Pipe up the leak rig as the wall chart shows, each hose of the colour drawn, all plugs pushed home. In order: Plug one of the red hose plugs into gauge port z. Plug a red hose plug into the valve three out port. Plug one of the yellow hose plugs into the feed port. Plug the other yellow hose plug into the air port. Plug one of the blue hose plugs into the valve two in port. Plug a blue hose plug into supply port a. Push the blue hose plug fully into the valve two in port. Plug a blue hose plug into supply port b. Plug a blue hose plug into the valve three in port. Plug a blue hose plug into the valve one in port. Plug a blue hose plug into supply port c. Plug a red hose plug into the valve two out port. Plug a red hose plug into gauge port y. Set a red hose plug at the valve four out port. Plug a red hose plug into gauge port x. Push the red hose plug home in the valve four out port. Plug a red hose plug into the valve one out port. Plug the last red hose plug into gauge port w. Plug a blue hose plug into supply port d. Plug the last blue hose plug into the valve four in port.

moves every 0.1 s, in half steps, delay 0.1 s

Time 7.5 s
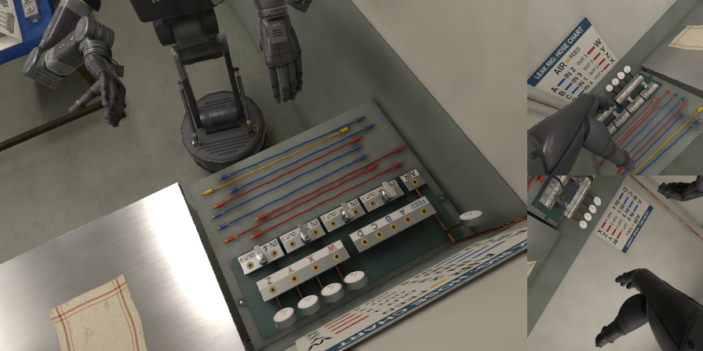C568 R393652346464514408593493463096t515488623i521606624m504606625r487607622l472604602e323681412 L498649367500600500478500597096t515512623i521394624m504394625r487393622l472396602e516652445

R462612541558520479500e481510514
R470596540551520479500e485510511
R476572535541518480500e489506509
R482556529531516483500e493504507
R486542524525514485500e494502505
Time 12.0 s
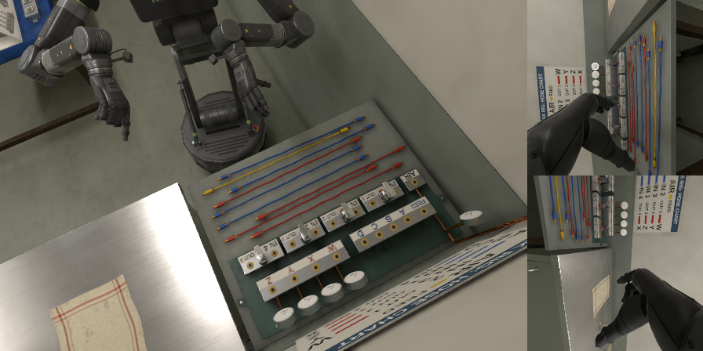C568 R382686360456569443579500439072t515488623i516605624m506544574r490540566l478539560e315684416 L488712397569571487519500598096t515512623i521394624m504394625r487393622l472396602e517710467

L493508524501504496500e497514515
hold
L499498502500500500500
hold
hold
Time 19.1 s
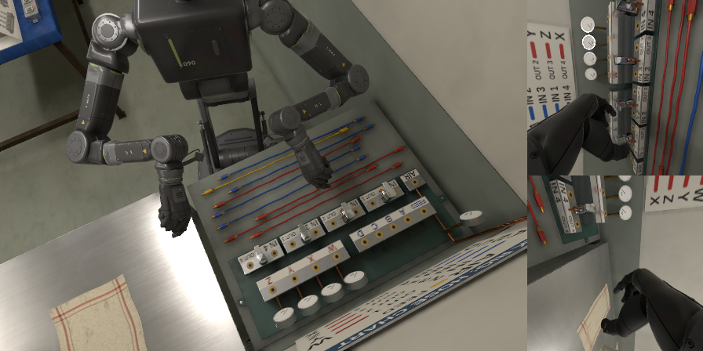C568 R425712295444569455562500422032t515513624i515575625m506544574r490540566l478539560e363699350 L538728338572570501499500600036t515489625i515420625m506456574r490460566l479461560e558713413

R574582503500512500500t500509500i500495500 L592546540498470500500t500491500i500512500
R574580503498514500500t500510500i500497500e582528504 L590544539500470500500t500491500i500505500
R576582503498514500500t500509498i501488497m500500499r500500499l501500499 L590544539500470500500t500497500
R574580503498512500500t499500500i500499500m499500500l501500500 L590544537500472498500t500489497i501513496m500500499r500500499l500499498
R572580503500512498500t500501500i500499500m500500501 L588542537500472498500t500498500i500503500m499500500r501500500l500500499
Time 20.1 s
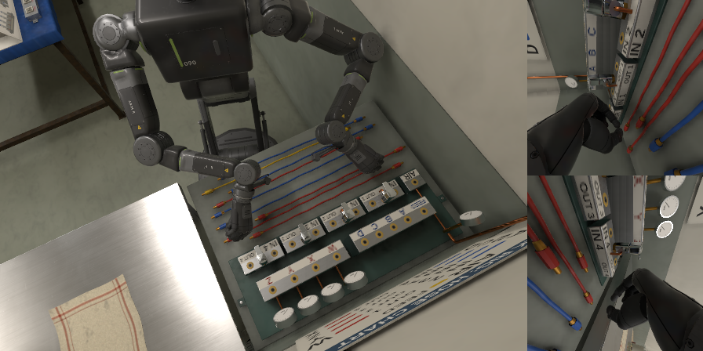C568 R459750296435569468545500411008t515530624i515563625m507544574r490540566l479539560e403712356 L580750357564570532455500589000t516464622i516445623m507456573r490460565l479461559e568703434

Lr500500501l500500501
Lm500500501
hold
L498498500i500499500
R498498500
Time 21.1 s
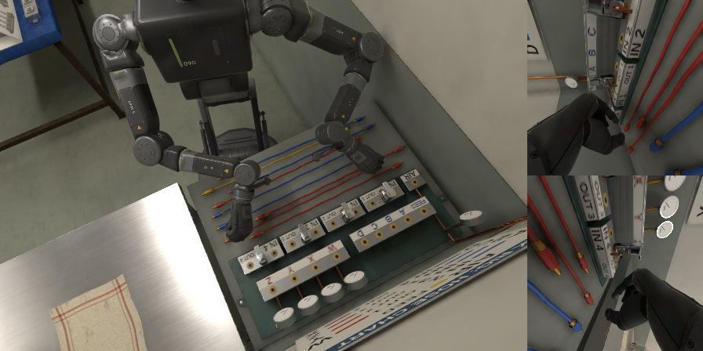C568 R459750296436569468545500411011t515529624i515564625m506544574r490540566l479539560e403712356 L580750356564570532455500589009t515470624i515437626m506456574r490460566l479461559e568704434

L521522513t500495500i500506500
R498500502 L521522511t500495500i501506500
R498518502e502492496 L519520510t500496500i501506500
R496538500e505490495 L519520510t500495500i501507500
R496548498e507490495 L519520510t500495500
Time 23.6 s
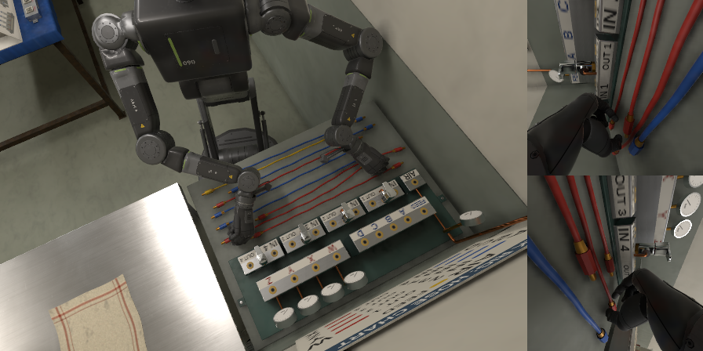C568 R459764296436569467545499411010t514529624i515565625m506544574r490540566l479539560e405711356 L588763361565569532456501590016t510472622i515427626m506456574r490460564l478461560e568703438

Li497492499
Lt502499501i499500500
Lt502494499i502500499l501500499
Lt505476492i505524496m500500497r500499498l501500498
L498502500t507461481i508542488r500500497l501500497
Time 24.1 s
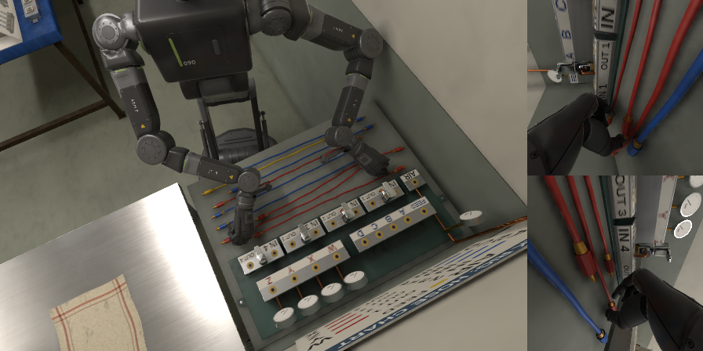C568 R459764296436569467545500411011t514529625i515565625m506544574r490540566l479539560e405711356 L588764360565569532456500590019t512470623i513417625m506456574r490460565l479461559e568703438

Rt504499500 Lt507462479i508546483m500500497
Lt504475487i503532485m500500497r500500497l501500497
L496508503t504480490i501526487m500500497r500500497
Lt504487493i503525488m500500497r500500497l500500498
Lt501526509i498494504m500501504r500501503l500500502
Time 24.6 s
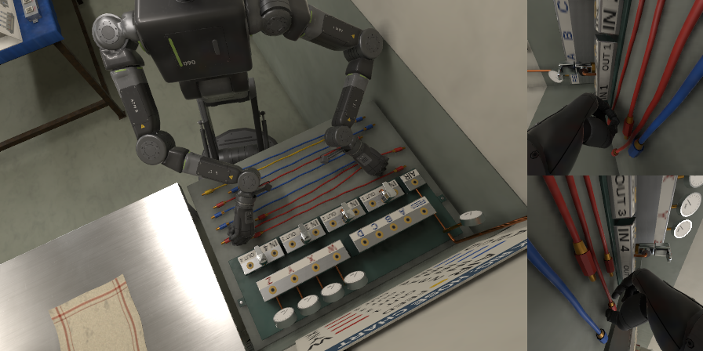C568 R459764296436569467545500411011t514529624i515565625m506544574r490540566l479539560e405711356 L588764360565569531456501590000t514445615i517441622m506456569r491460561l480461555e568703438

R496506500500502500500 Li498495503m500502505l500501503
L498504502t501524508i499493503
Rt504500501 L486504496i499492502m500500502r500500502l500500502
L475504489i499493502m500499501
Rt505500501 L468506484t501502500i499494502m500499501r499499501
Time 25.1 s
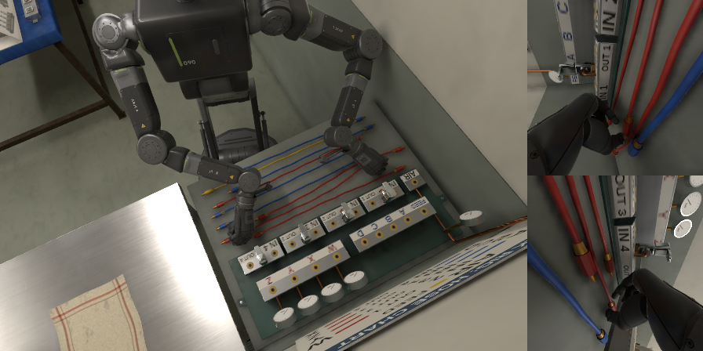C568 R459764296435569467545499411011t514529625i515565625m506544574r490540566l479539560e405711356 L587764360565569532456501590009t514471624i515436625m506457574r491461565l479461558e568704438

L466506484r499499501l500500501
Rt505499500 L466506486
L469506486t502500500
L481506494i500501499
Rt506499500 Li500502499
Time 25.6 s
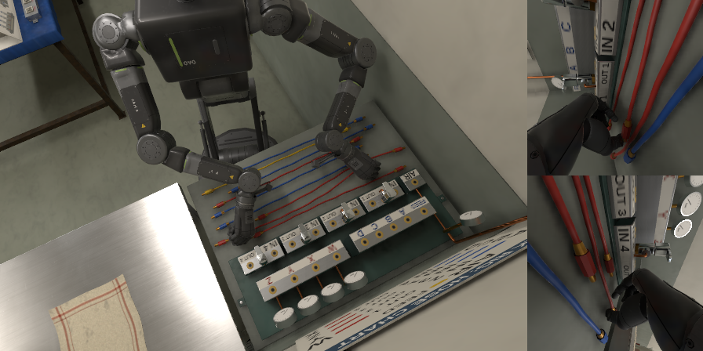C568 R459764296435569467545500410011t514529625i515565625m506544574r490540566l479539560e405711356 L580764356565569532455501590013t514472624i514431627m506457574r490460566l479461559e565709434

L494506499i501503499
Rt506500500 Lt503499501i501505499
R496500501t503504500i501496500 Li501505499
R496482501t501505500i500495500 Li501506499
R494468499i500494500e488484484
R485474492t499504500i500494500e482484484 Lt504498500i501505499
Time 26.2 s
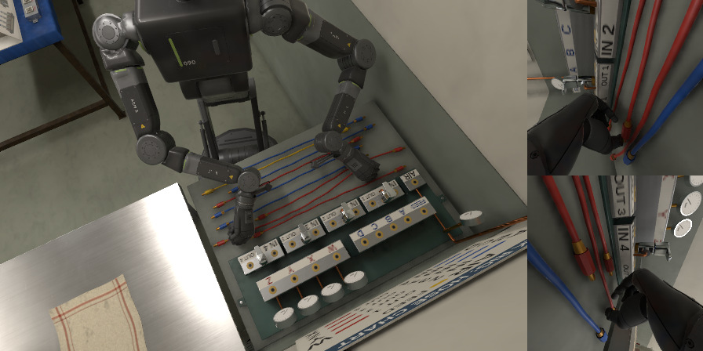C568 R459763296436569468545500411007t516531624i516562626m506544574r490540566l479539560e405711356 L579764356565569532456501590013t513473625i515433626m506457574r490460566l479461559e564710434

R475490487t499504500i501494500e479492489 Li501505499
R469498486t500504500i501494500 Lt505497499
R469498486t500504500i501494500 Li501505499
R471498486t500504500 Lt505497499i501505499
R473502489t499504500
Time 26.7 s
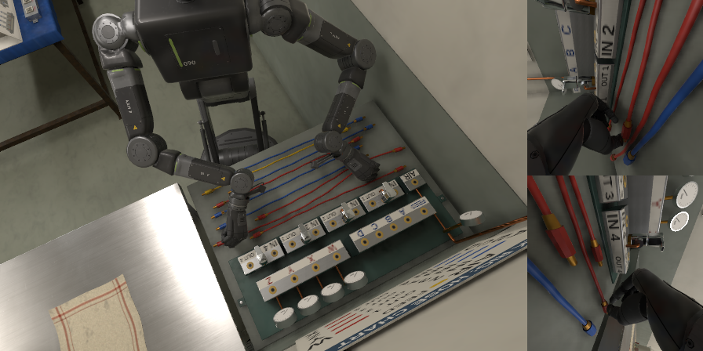C568 R453760293436569468545500410000t515537624i516554626m506544574r490540566l479539560e399709353 L579764356565569532456501590011t514472624i515435625m506457574r490460566l479461559e564710434

R483514494t500505500 Lt505498500
R494524497t501512496i502486495m500500499r500500499l500500499
R500524500t504529485i506469483m500500497r500500497l500500497 Lt506499500
R498524502t506528486i506470484l501500497
Rt507524489i505475487m500500497r500500497
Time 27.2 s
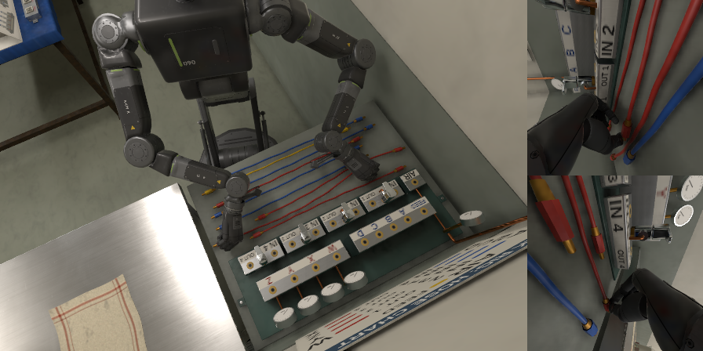C568 R450762291435569467544499410000t511541624i517550625m506544573r490540565l478539559e397709353 L579764356565569532456501590008t514470624i515437625m506457574r490460566l479461559e564710434

Rt506518493i504481491m500500497r500500497l501501498 Li500501500
Rt506512496i503486495r500501498
Rt505507498i501492497l500501499 Lt506502500i501500500
Rt503504499i499494498 Li500499500
Rt501500500i496499499m500500501r500499500l500500501
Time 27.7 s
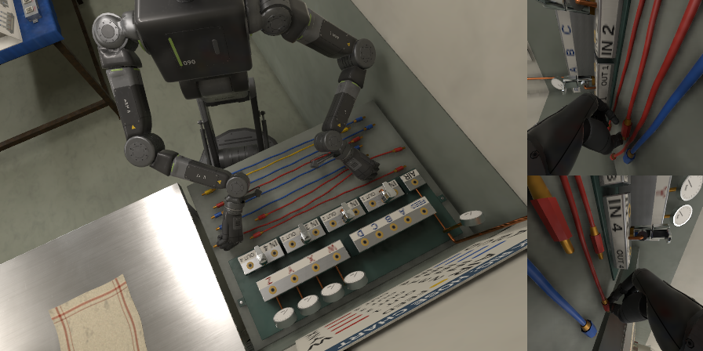C568 R450761291435569467544498410000t510542623i521549625m506544569r490541562l479540556e397709353 L579764356565569532456500590007t515469624i515438625m506457574r490460566l479461559e564710434

Rt503499500i499501500 Lt506502501i500498501
Rt504498500i500502500 Li500497501
Rt504498500i499504500
Rt505498501i500504500 Lt506503501i499496501
Rt508493502i498513501m500500501r500500501l500499501 Li499496501
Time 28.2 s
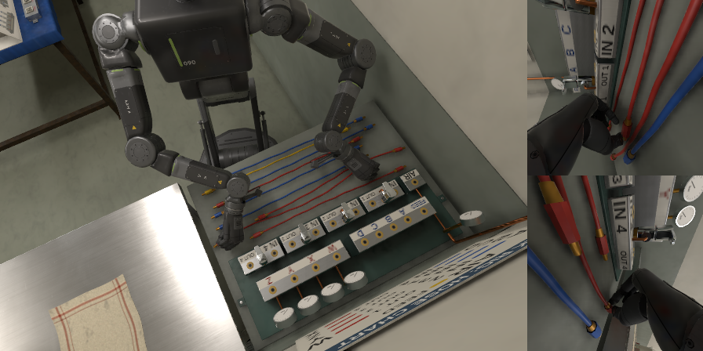C568 R450763291436569467545499411000t505539623i517551625m506544570r490540562l479540556e398710353 L579764356565569532456500590008t515470624i516438625m506457574r490460566l479461559e564710434

Rt511487502i498520499m500500503r500500502 Li499495501
Rt514486502i498514498m500500503l500500502
Rt516487501i499505499r500500502l500500502
Rt511496500m500500502r500500502 Lt507503501
Rt503502500i500500501r500501502 Lt507503501i500498500
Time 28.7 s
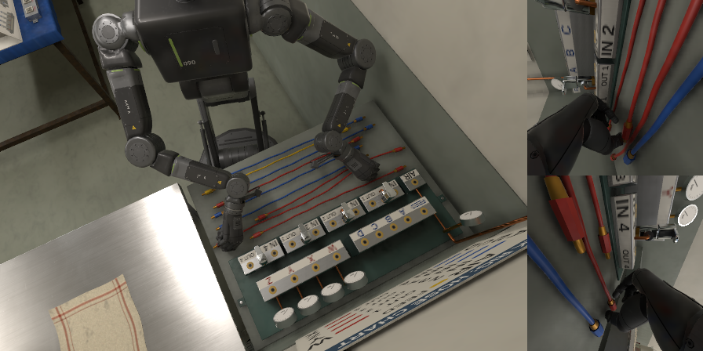C568 R450764291435569468545500410015t514525624i515567624m506544573r490540564l478540558e397710353 L579764356565569532456500590010t515470624i515435626m506457574r490460566l479461559e564710434

Rt502507499i501497499 Lt507503501
Rt502521495i503484495m500500498r500501499l501500499
Rt504533488i505471488m500500497r500500497l501500497 Lt507504501
Rt505532486i506470485m500500497
Rt503522490i503476489m500500497r500500497l501500497
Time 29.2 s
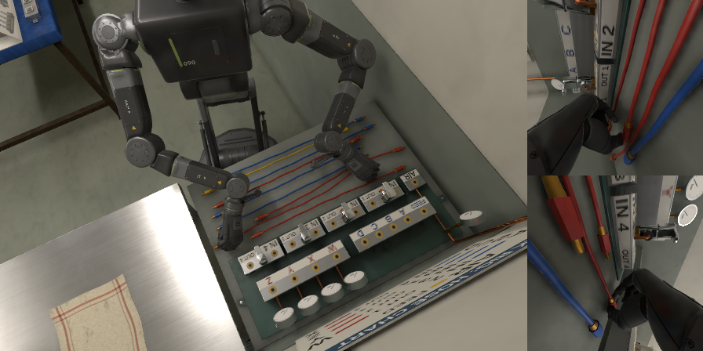C568 R450764291435569467544499410001t515536622i517560623m507544572r490541564l479539558e397710353 L579764356565569532456500590011t515471624i515434625m506457574r490460566l479461559e564710434

Rt503514495i501483493m500500497r500500497 Li500500501
Rt502510497i501487496m500500497l500500498 Li500501500
Rt502506498i500491497m500500497r500500497l500500498
R498504502t502503500i500495499m500500497l500500498
Rt502500500i500498499m500500497r499501497l500501498 Lt508504501
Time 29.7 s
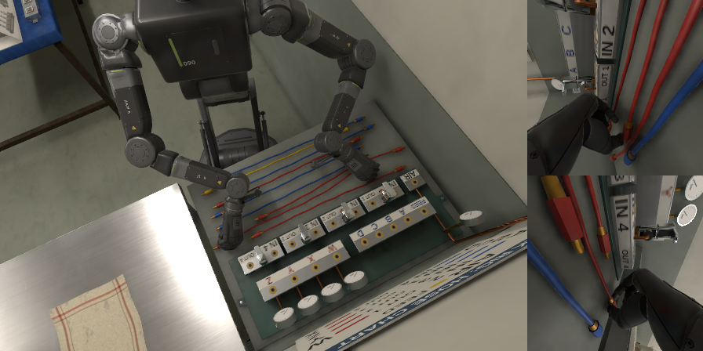C568 R450764291436569467545499410001t514536622i516560624m507544568r491540560l479539554e397710353 L579764355565569532456500590011t515471624i515434626m506457574r490460566l479461559e564710434

R500504502t502498500i500501500m500500497
R511504507t502498501i500502501m500501499r499501499
R522502515m500500501r500501501l500501501
R530504518t501503500i501496500
R530504516t501499500i500499500m500500501r500501500 Li500501500
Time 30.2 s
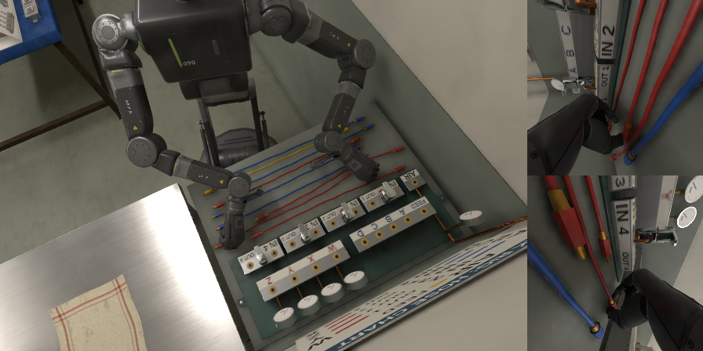C568 R452764292435569468544499410006t515533623i515563625m507544565r490541558l479541552e399710354 L579764355565569532456500590011t515471625i515435625m506457574r490460566l479461559e564710434

R528504516m500500502r500500501l500499501
R526504517t501497501m500500503r500499502l501499502
R515504510i500501501m500500504r500499503l501499503 Lt508503500
Ri500501500m499500504r500499503
Rt501499500r500500503l500499502
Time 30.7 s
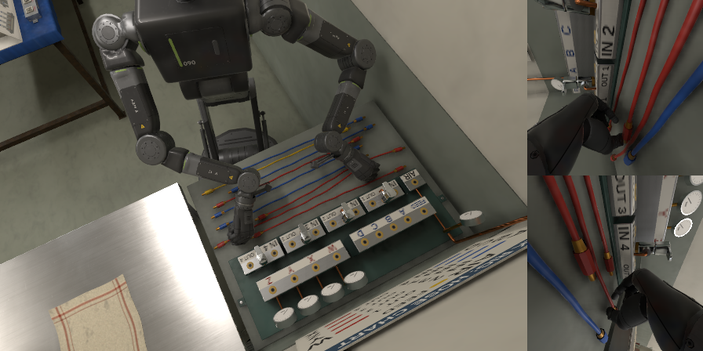C568 R458764296435569467544499410007t514531624i515562625m507544569r490541561l479540556e405711356 L579764355565569532456500590011t515471624i515435626m506457574r490460566l479461559e564710434

Rm500500502 Lt508503501
Rl500500501
R500498502m500500501r500500501 L498498504
R500482504t501500500i500499500e495488491 L500476504i500501499
R494464499t501501500 L510458499
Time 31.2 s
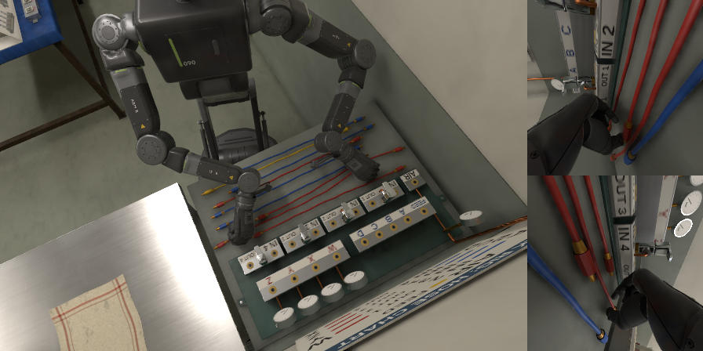C568 R459764296435569468544499410007t514531624i515563625m507543571r490541563l478539557e405711356 L579763356565569532456500590011t516472624i515435626m506457574r490460566l479461559e564709434

R475456487500496500500t500498501i500502501m500500502r500500502l500500502 L540458489498504500500t501500500
R460468481500494500500 L563474484498508500500t494498500i500499501
R454478478500494500500m500500502 L565484484500508500500t493497500
R464488483500494500500t500499500 L548490488500506500500t495498499
Rm500500501 L525494493
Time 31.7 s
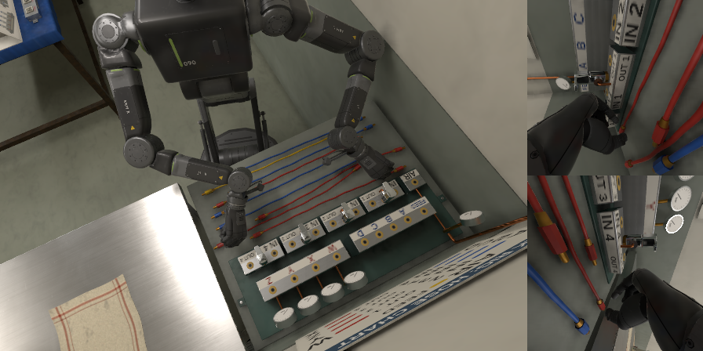C568 R453756292437569465548500412010t515529625i516565626m506543573r490541566l478540559e396707352 L590756353566570529459500591012t517472625i515435626m506457574r490460566l479461560e569702435

R494498499
R500498502
hold
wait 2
R498500502
hold
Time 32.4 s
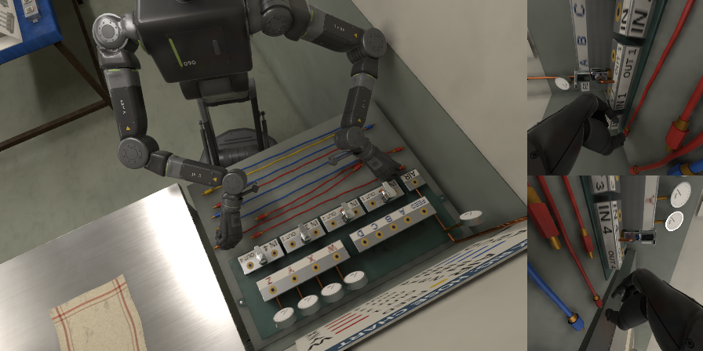C568 R450756291437569464549500413011t515529624i516565626m506543574r490541566l478540559e394707351 L594756352566570528461500592011t516471624i515435626m506457574r490460566l479461559e570701435

hold
R498498502
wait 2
L496496500e494514503
Le476540513
Le461560519
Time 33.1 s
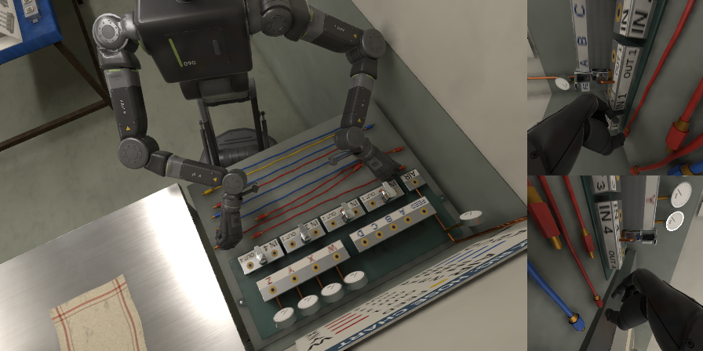C568 R450756291437569465549500413011t515529624i516565626m506543574r490541566l478540559e394707351 L593756352566570528461500592011t516471624i515435626m506457574r490460566l479461559e569701435

Le451566518
Le446570515
R498498502 Le438570510
Le431568503
L500496502e428564497
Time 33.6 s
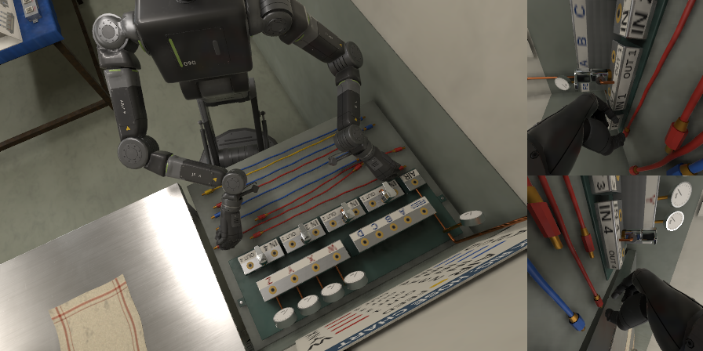C568 R450756291437569465549500413011t515529624i516565626m506543574r490541566l478540559e393707351 L593756352566570528461500592011t516471624i515435626m506457574r490460566l479461560e557718439

Le422562492
Le417558484
Le414552477
Le413546471
Le414538465
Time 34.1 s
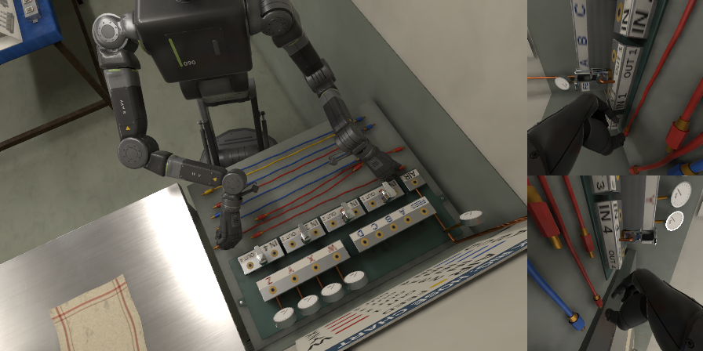C568 R450756291437569464549500413011t515529624i516565626m506543574r490541566l478540559e393707351 L594756352566570528461500592011t516471624i515435626m506457574r490460566l479461560e536734436

Le414532459
L498496502e413524453
Le414516449
Le431508455
L498498502500500498500
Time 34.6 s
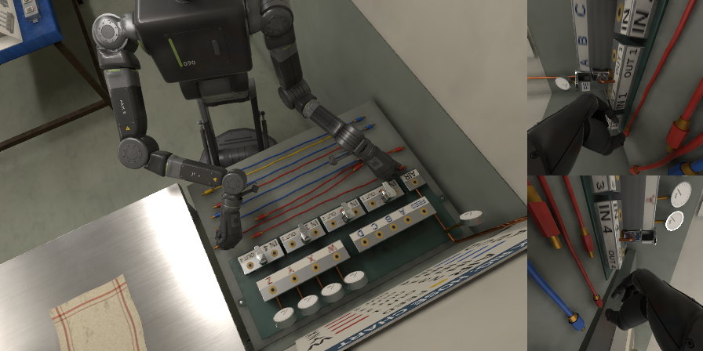C568 R450756291437569464549500413011t515529624i516565626m506543574r490541566l478540559e394707351 L593756352566570528461500592011t516471624i515435626m506457574r490460566l479461560e514741424

hold
hold
hold
R500494504 L498494502
R508480517500504500500 L493480509500506500500e515500522
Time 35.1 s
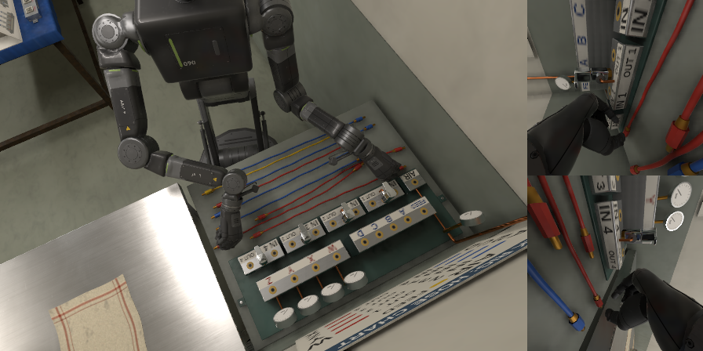C568 R450756291437569464549500413011t515529624i516565626m506543574r490541566l478540559e394707351 L594756352566569528461500592011t516471624i515435626m506457574r490460566l479461560e510742421

R518464533500508500500 L490464519500516500500e536500549
R530450550500510498500 L488460529500522500500e549496573
R535450559500512500500 L486468531500524500500e543494574
R540468564500514500500e550492504 L487486527500522500500e525494562
R542494566500514500500e558490505 L487502521500518500500
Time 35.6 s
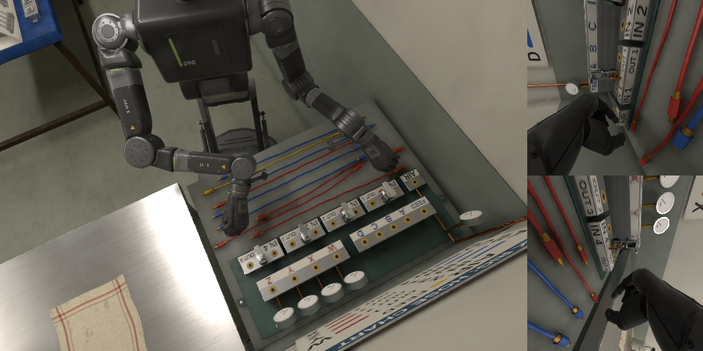C568 R457746302435569469542500409011t515529624i516565626m506543574r490541566l478540559e399706351 L591749357570569517476500597011t516471624i515435626m506457574r490460566l479461560e517741434

R535516555500512500500e551498512 L493506511500510500500
R525524541500510502500
R511518522
R503506508
hold
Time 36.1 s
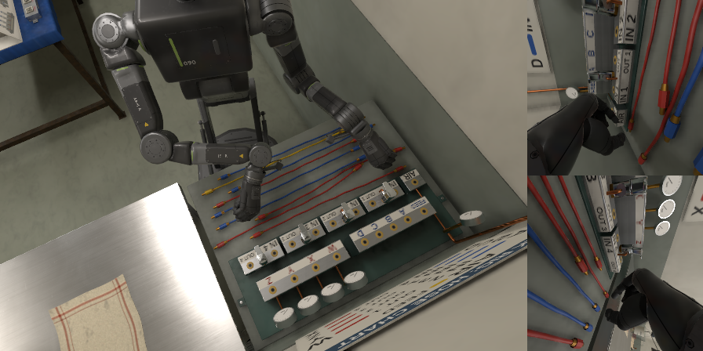C568 R464750313432569475535500406011t515529624i516565626m506543574r490541566l478540559e410707354 L590750359571569513482500598011t516471624i515435626m506457574r490460566l479461560e519740440

hold
B500501501
B502505511
B504512526
B506518539
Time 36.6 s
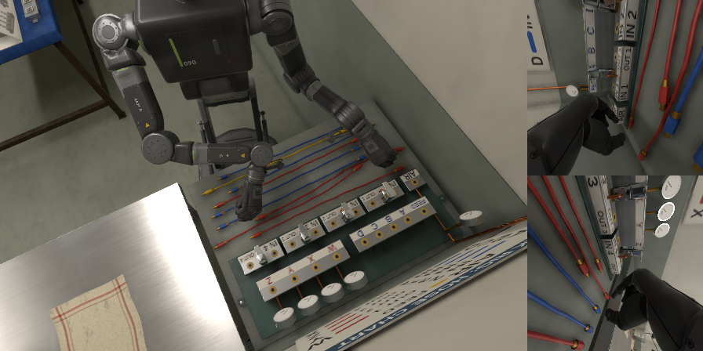C568 R467750313433569473537499407011t515529624i516565626m506543574r490541566l478540559e411707354 L592750361571569515480500598011t516471624i515435626m506457574r490460566l479461560e519740441

B505519538
B504513526
hold
R488496499500500498500
R484498498
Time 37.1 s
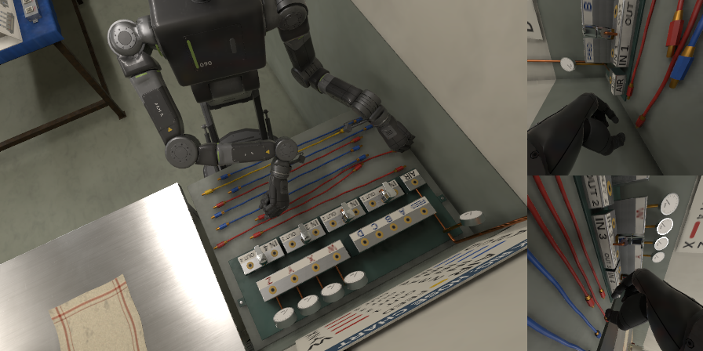C568 R485750315435569467545500411011t515529624i516565626m506543574r490541566l478540559e426707350 L605750374569569521471500596011t516471624i515435626m506457574r490460566l479461560e525740447

hold
hold
hold
R502498500
hold
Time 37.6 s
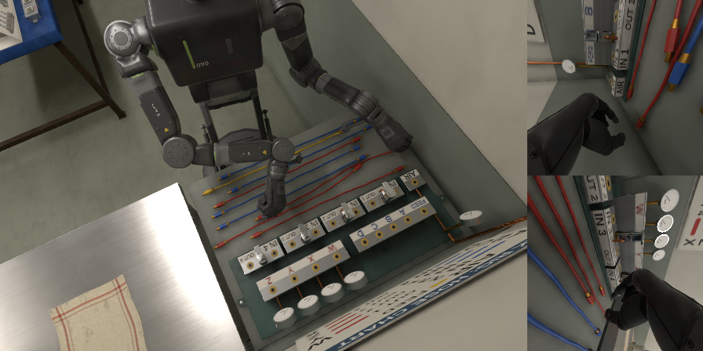C568 R485750315435569468545500411011t515529624i516565626m506543574r490541566l478540559e426707350 L605750374569569521471500596011t516471624i515435626m506457574r490460566l479461560e525740447

hold
hold
R489506495t500503500i500496500
R481516491t500505500i500494500
R476520488t500505500i500494500
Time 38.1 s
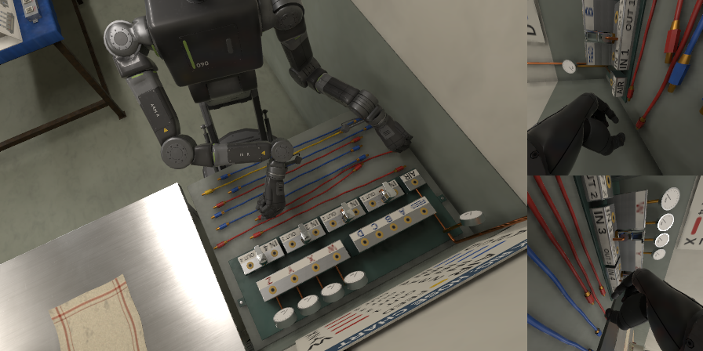C568 R483751314435569468545500411008t515530624i516563626m506543574r490541566l478540559e425707350 L605750374569569521471500596011t516471624i515435626m506457574r490460566l479461560e525740447

R476518488t500505500i500494500 L498500500
R474518488500502500500t500505500i501494500 L498514500
R476520490t500505500i501493500 L496532499
R476520490t500505500i501494499 L496542501500502500500
R478520491t500505500 L496542501
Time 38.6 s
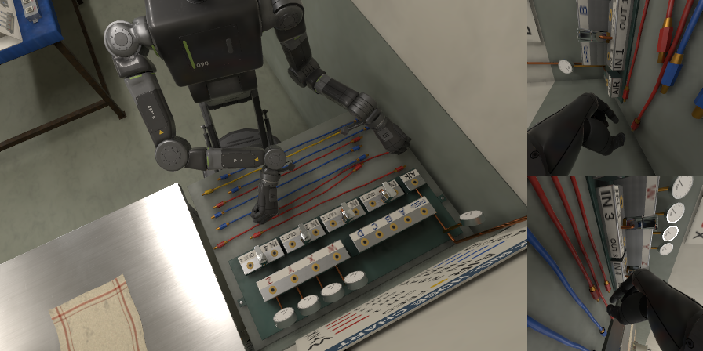C568 R477757311435569468544500410000t515538625i516554626m506543574r490541566l478540559e420709349 L605755374569569521471500596011t516471624i515435626m506457574r490460566l479461560e524741448

R485524492t500503500 L498534500
R493528496t501512495i502487495m500500499r500500499l501500499 L498528500e505498512
R498524500t502518492i503480492m500500497r500500497l501500497 L498520500e514494518
R500516502t501508497i502490497 L498514501e513494515
R498506501t501502499i501496499m500500497r500500497l501500497 L498506501
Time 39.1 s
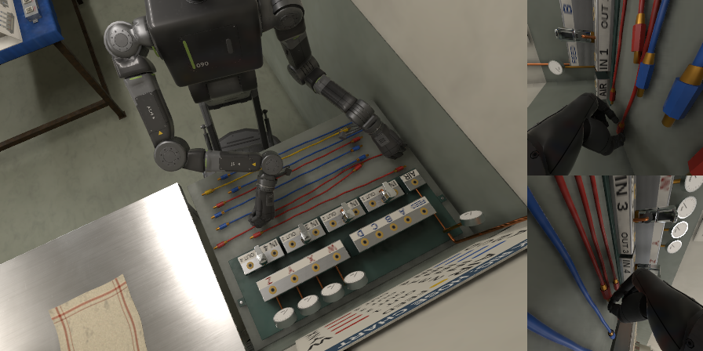C568 R475763310435569468544500410000t515541624i518550625m506543572r490541564l479540557e418711351 L605763374569569520472500596011t516471624i515435626m506457574r490460566l479461560e523740451

R498502501m500500497r500500497l500500498
Ri500497499m500500497l500500498 L498498500
Rm500500497r500501498l500501499
hold
Rt500505498r500501500 Lt500500501
Rm500500501 L500498500
L500498498i500500499
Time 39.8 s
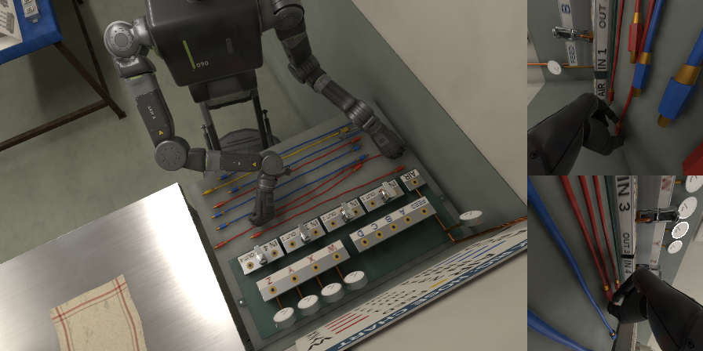C568 R475764310435569468544500410000t515539624i517550625m506543567r490541560l479541554e418712351 L605764374569569520472500596011t515471624i515435626m506457574r490460566l479461560e524740452

Rt501504499i501498499
hold
hold
Rt500504499i500499500
Rm500500501r500500501l500499501 Lt501499499
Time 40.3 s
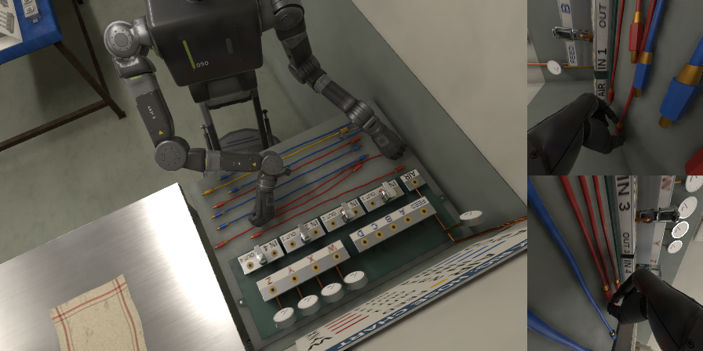C568 R475764310435569468544500410000t515538624i518549625m506543568r490542560l479541555e418712351 L605764374569569520472500596011t515472625i515435625m506457574r490460566l479461560e524740451

Li500500501
Rt500502499i500502500m500500501r500499502l500500501
Rt500495500i499509501m500500503l500500502
Rt500489500i498518502m500500505r499500502l501499503
Rt500490500i498518501r500500502
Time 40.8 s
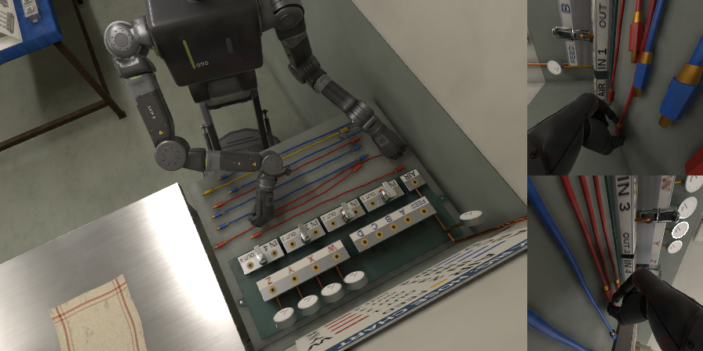C568 R475764310435569468544500410000t514536624i517551625m506543571r490541562l479540557e418712351 L605764374569569520472500596010t515471624i515435626m506457574r490460566l479461560e524740451

Ri498517499r500500502l500500502
Ri499511496r500500502 Li499500499
Ri499509497l500500501
Rt501500500i499505498
Ri499501499
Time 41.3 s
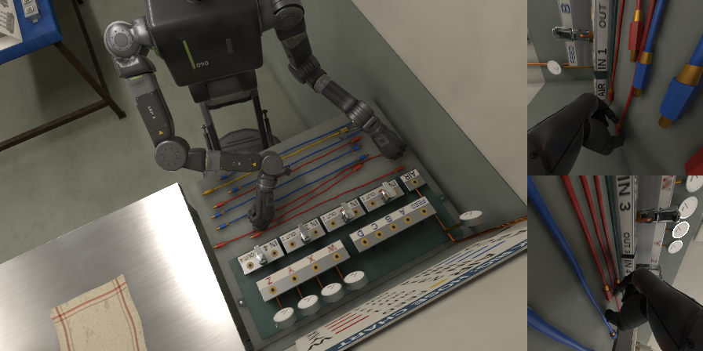C568 R475764310435569468544500410015t514527624i515571623m506543574r490541565l479539559e418712351 L605764374569569520472500596010t515471624i515436625m506457574r490460566l479461560e524740451

Rt501501500i500496502 Lt500500501
Rt501502500i501494502 Li500500501
Ri501494502
R498498500i500495500 Lt500501500
Ri500495500
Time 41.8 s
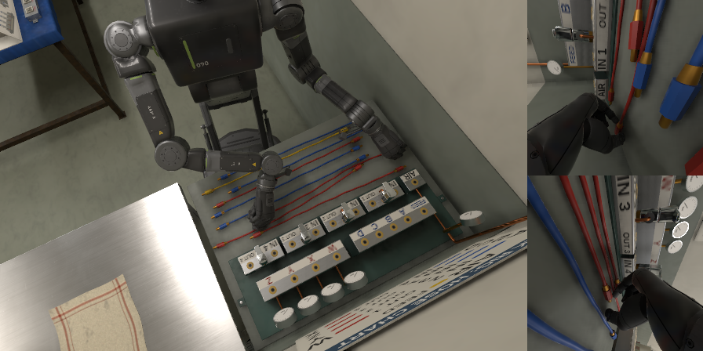C568 R475764310435569468544500410011t515529624i515567626m507543574r490541565l479539559e418712351 L605764374569569520472500596010t515471625i515435626m506457574r490460566l479461560e524740451

R505500503
R518500510i500499500
R527498515
R527498515i500501500
R526498512
